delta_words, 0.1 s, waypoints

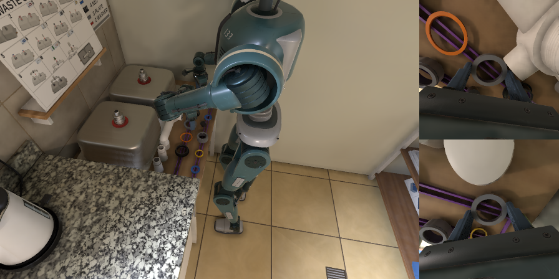R -37 903 1138, 1 100 0, -38 1 92, 66. L -82 904 871, 2 100 1, -36 -1 93, 66. Base. Camera 927, 2 77 64, 100 -2 0

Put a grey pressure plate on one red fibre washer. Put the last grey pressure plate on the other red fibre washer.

R left 2 up 21 away 1 tipaway 0 close 12 L up 22 tipaway 0 close 13 B500500500
